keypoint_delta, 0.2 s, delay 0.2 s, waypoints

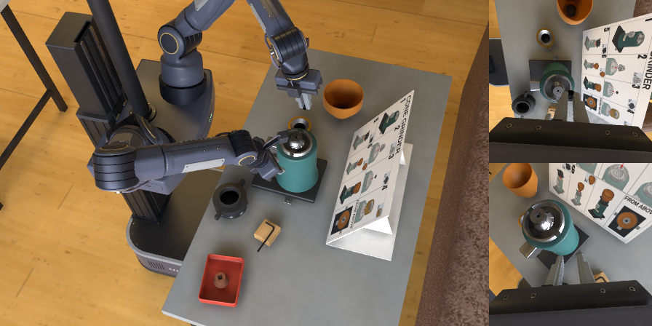R -24 1284 814, 38 88 30, 45 11 -89, 24. L 59 1159 931, 18 98 -3, 90 -17 -39, 9. Base. Camera 1503, -8 84 54, 100 9 0

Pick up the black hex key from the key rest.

R510524462459507507467513512 L496543479466507512480500501 B500500500
